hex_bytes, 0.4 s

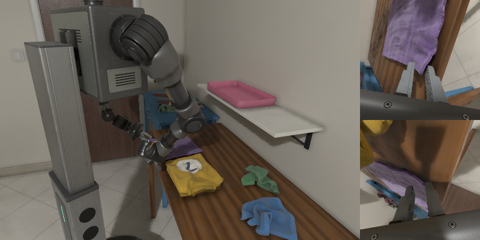R -98 671 1097, 28 64 72, -72 63 -28, 20. L -191 671 1325, 83 55 5, -53 82 -21, 20. Base. Camera 699, 0 38 93, 100 -1 0

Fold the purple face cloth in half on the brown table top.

76F78A6DD6778CC8BFD217E372A6E864F811797D1A800800800
